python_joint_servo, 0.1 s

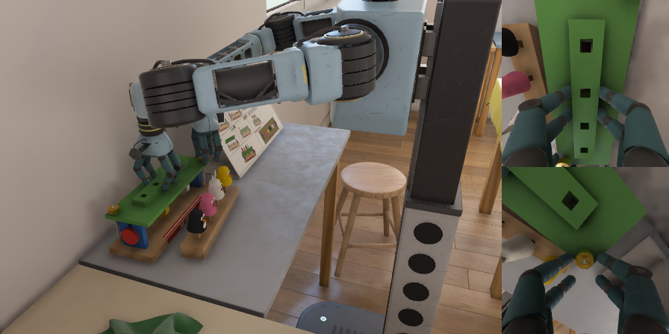R joints 81 14 -99 82 -97 77 -65, 470 -7 119, 0 1 -100, 70 -71 0, 33, tips 18 -25 131, 19 24 131, -19 23 131, -19 -23 131. L joints 84 34 -102 84 -93 74 53, 518 157 119, 0 -1 -100, 100 5 0, 29, tips 19 22 130, 19 -22 130, -19 -23 131, -19 22 130. Torso joints 728. Base. Camera -39 902 631, 34 -81 -47, -93 -37 -3
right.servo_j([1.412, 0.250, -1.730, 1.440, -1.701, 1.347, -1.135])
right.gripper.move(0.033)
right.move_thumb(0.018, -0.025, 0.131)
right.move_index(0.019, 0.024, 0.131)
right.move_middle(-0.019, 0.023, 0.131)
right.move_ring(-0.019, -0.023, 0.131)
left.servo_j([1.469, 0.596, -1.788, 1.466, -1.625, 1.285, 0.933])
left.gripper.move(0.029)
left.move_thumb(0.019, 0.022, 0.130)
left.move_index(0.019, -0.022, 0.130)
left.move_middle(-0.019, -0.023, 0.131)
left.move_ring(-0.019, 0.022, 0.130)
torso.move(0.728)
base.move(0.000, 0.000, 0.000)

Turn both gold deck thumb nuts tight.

right.servo_j([1.415, 0.251, -1.733, 1.431, -1.694, 1.344, -1.285])
right.move_middle(-0.019, 0.024, 0.131)
right.move_ring(-0.019, -0.024, 0.131)
left.servo_j([1.463, 0.594, -1.794, 1.461, -1.636, 1.276, 0.941])
left.gripper.move(0.014)
left.move_thumb(0.019, -0.012, 0.111)
left.move_index(0.019, 0.026, 0.094)
left.move_middle(-0.019, 0.026, 0.095)
left.move_ring(-0.019, -0.026, 0.095)
